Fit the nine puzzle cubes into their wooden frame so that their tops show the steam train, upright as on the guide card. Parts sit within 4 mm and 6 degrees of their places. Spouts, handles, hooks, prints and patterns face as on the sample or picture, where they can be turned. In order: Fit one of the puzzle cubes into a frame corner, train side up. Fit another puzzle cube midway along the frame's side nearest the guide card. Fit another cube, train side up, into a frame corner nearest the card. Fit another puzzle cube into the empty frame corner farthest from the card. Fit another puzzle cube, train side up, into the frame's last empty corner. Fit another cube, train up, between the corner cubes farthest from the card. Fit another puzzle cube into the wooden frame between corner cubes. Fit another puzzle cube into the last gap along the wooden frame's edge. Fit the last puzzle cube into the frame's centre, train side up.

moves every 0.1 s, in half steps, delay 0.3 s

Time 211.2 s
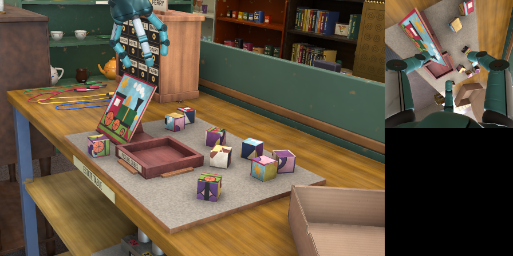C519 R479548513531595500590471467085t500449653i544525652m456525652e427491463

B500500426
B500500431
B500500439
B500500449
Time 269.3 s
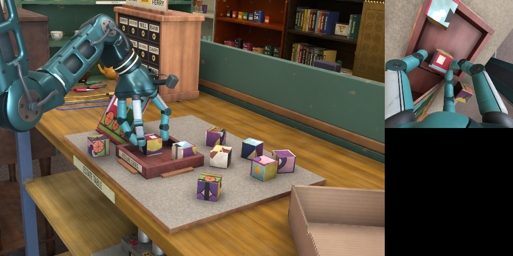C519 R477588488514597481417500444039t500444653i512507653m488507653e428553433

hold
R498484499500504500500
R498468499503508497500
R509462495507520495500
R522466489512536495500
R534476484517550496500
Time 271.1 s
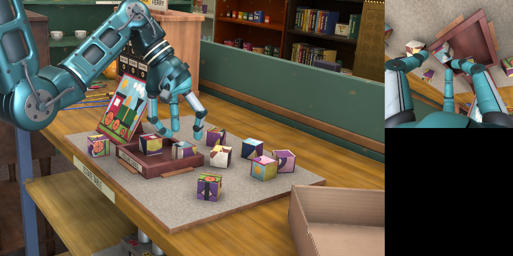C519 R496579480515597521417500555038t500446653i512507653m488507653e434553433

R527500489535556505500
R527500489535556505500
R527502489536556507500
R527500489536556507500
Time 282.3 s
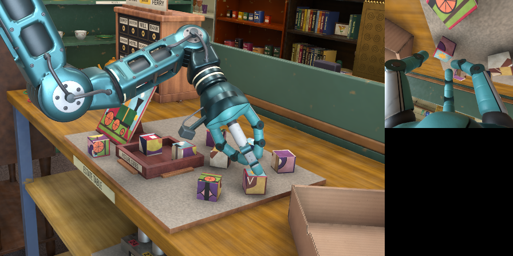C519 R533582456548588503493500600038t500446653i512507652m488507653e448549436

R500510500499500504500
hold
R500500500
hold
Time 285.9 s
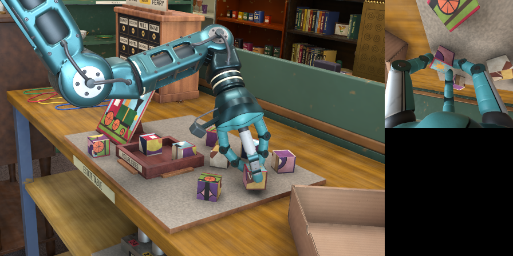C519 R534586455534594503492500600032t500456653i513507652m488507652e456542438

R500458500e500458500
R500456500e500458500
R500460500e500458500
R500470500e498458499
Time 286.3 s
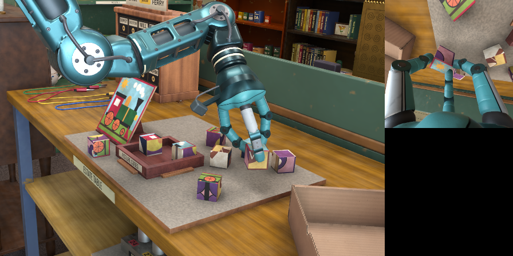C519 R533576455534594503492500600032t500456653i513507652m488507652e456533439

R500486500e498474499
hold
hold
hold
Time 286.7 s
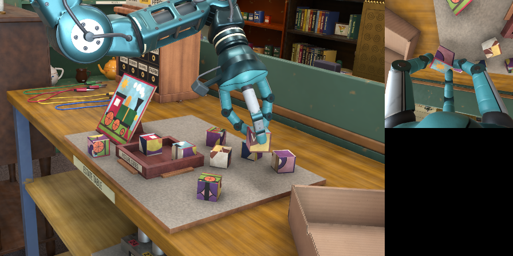C519 R534567455534594503492500600032t500456653i513507652m488507652e456524439

hold
R508492509503510500500
R515488523507520501500
R519486539514530499500
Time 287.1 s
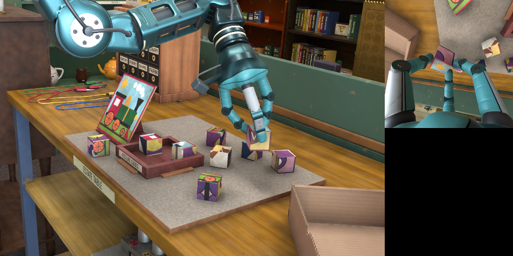C519 R534567455534594503492500600032t500456653i513507652m488507652e456523438

R517488551518538497500
R511494559523544491500
R505500559526546485500
R501508555527548483500
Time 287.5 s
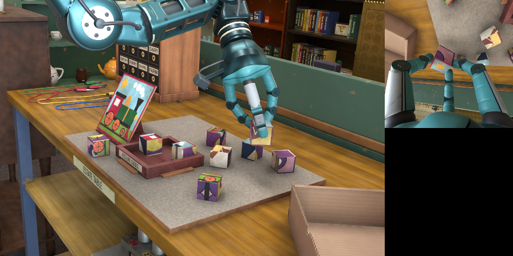C519 R536565460535594503505494600032t500456653i513507652m488507652e460519442

R497510550528550485500
R494512545530552489500
R492512540528554492500
R489510538527556496500
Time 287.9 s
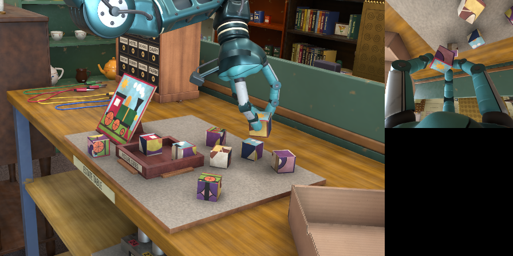C519 R538565472545589506536475590032t500456653i513507652m488507652e464515447

R483510536526558501500
R480508530523558506500
R477506528521558509500
R472506524518558513500
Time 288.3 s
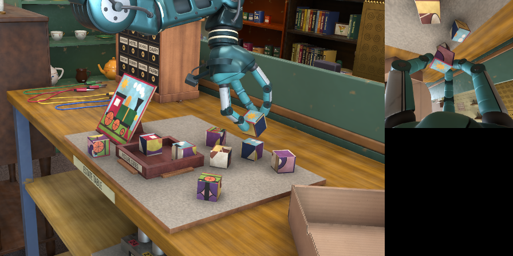C519 R536568481553585504564456563032t500456653i513507652m488507652e464514450

R469504521516558516500
R465502517512558520500
R462502515511556525500
R457502511507554529500
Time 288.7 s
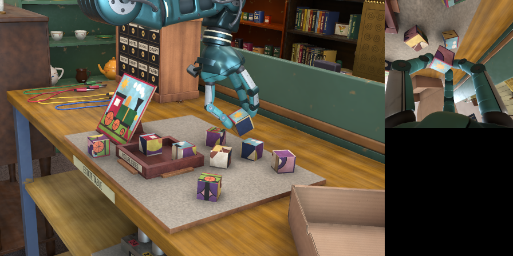C519 R531570487548588495586454524031t500456653i513507652m488507652e466511453

R455500507504552529500
R451498503503550531500
R449498502500548531500
R446500502499548533500
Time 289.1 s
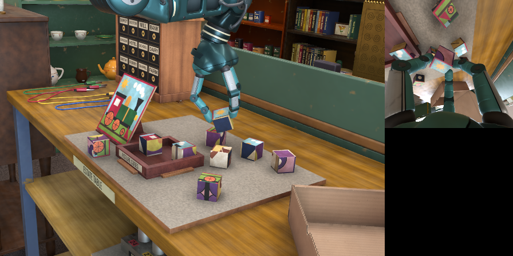C519 R522570490528595486594469483031t500456653i513507652m488507652e470507455

R445506504497548531500
R445512504494548529500
R445518504492548525500
R448520506493542518500
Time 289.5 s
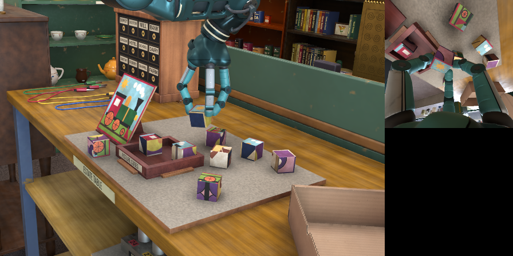C519 R511570491500598481586490450031t500456653i513507652m488507652e472505455

R454520506492534509500
R463518503493522505500
R473514501496512502500
R487506500
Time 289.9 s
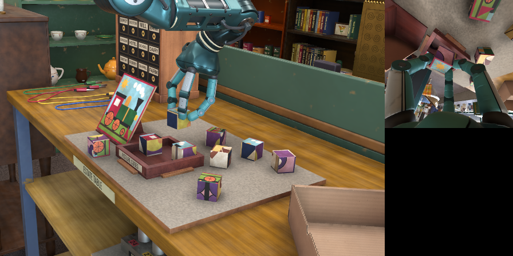C519 R499574492476595480565501424031t500456653i513507652m488507652e471508453

R496502499
R500498500500500500500
hold
hold
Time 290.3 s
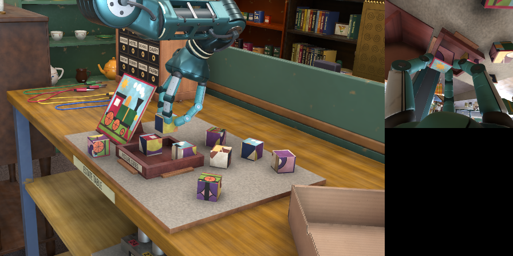C519 R493576492472594480557499418031t500456653i513507652m488507652e466512451

R500500500
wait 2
R501502498
R504506498500498500500
R503512500
R500518500
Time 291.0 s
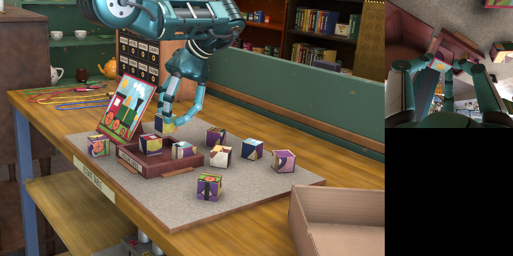C519 R493576492472594480557499418031t500456653i513507652m488507652e466512451

R498524499
R497524497
R498522499
R498520499
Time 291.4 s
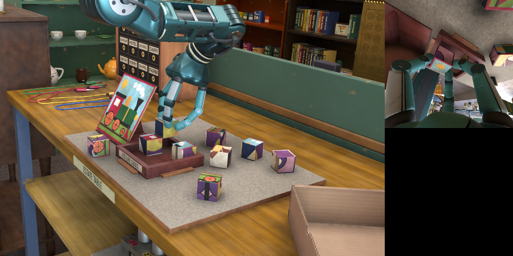C519 R493579492472594479557499418031t500456653i513507652m488507652e467511452

R500522500
R500524500
R502518501
R502512501
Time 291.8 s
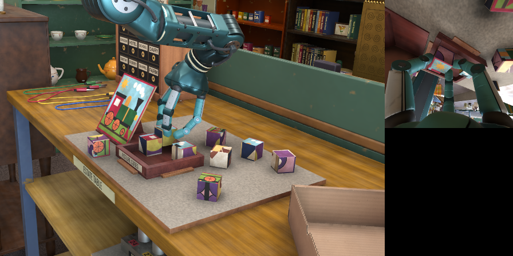C519 R493584492472594479557499418031t500456653i513507652m488507652e468510452

R502506501
hold
R502500501
hold
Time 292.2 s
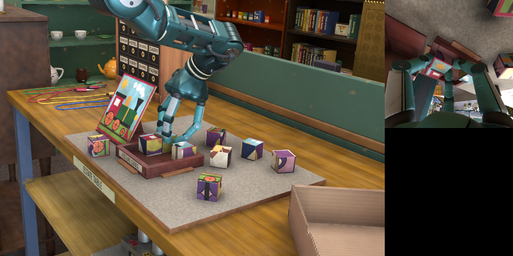C519 R493588492472594479557499418031t500456653i513507652m488507652e470508454

hold
R502500501
Rt500490500m501500500
Rt500488501i499499500
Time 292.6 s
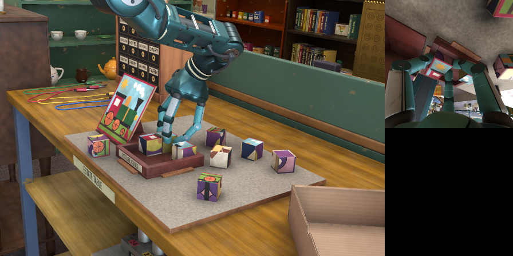C519 R493588492472594480557499418032t500456653i513507652m487507653e470507454

Rt500488501m501499500
Rt500490500
Rt500497499
Rt500501499
hold
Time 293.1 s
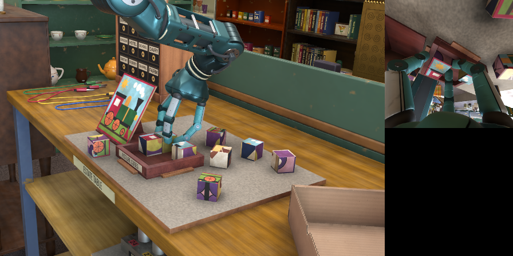C519 R493588492472594480557499418038t500446654i512507652m488507653e470507454

Ri501500500
Rt500501500
Ri501501500
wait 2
R501500498m500500499
R503498497
R503486497i501501501
R503474500498502499500m499500500
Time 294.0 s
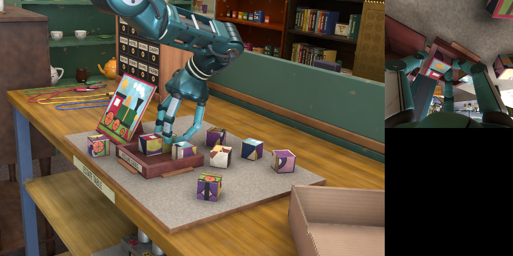C519 R493588492472594480557499418039t500445653i512507652m488507653e470507454

R507466504498510493500t500501500i500500501
R512464507498522490500i499500500
R524472515497536485500i499499499
R537482521498546480500
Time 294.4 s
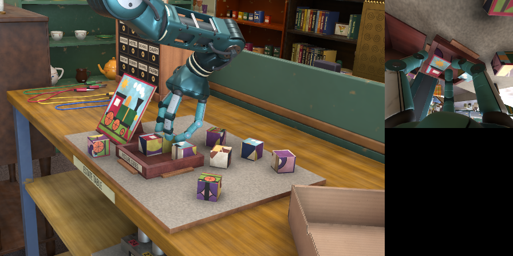C519 R494585492472594479557499418039t500445653i513508653m488507652e469509453

R540492523499552476500
R540494523501556477500
R539498522502556478500
R539498522505556478500
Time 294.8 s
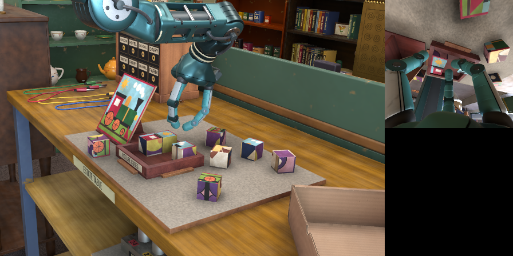C519 R499579495478596484535492407038t500445653i512507653m488507652e464514450

R539500522505556478500
R542500522505554481500
R539506522507546485500
R532514518507538488500
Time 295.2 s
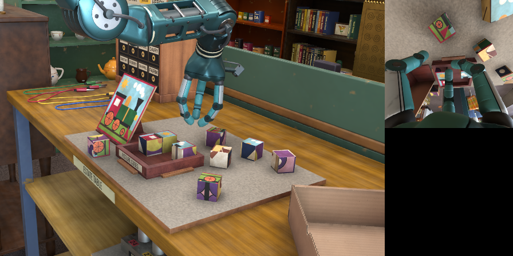C519 R508579500489599492494491401038t500446653i512507652m488507652e460517448

R518520510504524493500
R506522502501512496500
R500514500
R498506499
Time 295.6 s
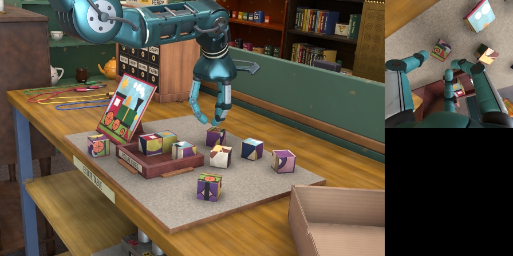C519 R516580505498600499460498409038t500446653i512507652m488507652e458518448

hold
hold
hold
hold
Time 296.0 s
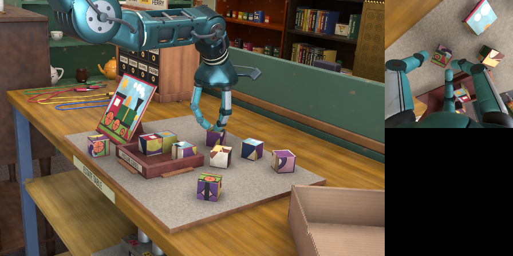C519 R517583505500600499455499411038t500446653i512507652m488507652e458518448

hold
R500506500502500501500
R499514502
R500522500
R500524500501500498500
R500522500
R500518500
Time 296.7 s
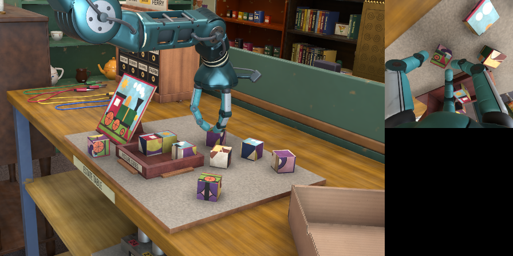C519 R516584505499600500455500411038t500446653i512507652m488507652e458518448

hold
hold
R500500500
hold
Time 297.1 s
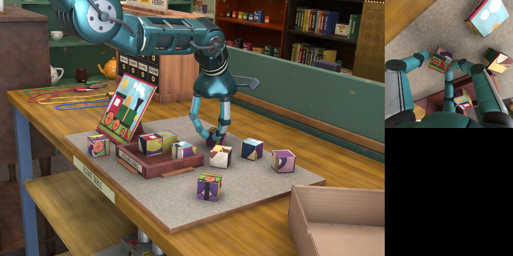C519 R516589505500600500455500411038t500446653i512507652m488507652e458518448

Rt500511499
hold
Rt500510499
Rt500508500
Rm500500501
